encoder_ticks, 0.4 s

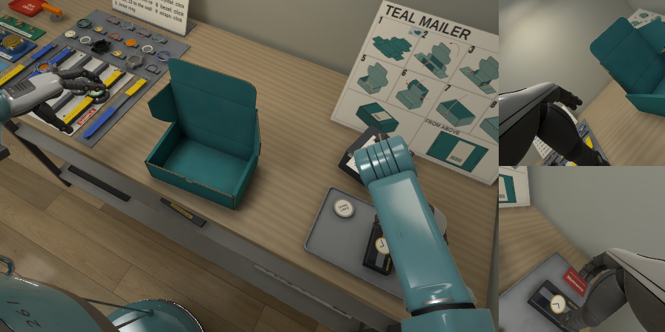R joints 68 50 -71 84 40 -104 116, 519 -439 100, 0 -2 -100, 5 -100 2, 69, tips 15 5 124, 21 88 125, 4 89 125. L joints 56 78 -84 138 -12 -47 89, 441 241 153, 49 -12 -87, -84 22 -50, 96, tips 15 12 123, 22 -104 125, 4 -106 125. Torso joints 359. Base. Camera 208 -257 652, 47 21 -86, 47 -88 4
2826,2615,1238,3000,2501,864,3365,69,15,5,124,21,88,125,4,89,125,2682,2937,1095,3622,1907,1513,3063,96,15,12,123,22,-104,125,4,-106,125,359,0,0,2048

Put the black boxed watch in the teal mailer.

2805,2609,1235,2987,2491,886,3374,69,15,5,124,21,89,125,4,89,125,2683,2937,1095,3621,1908,1513,3062,96,15,12,123,22,-106,124,4,-106,125,359,0,0,2048
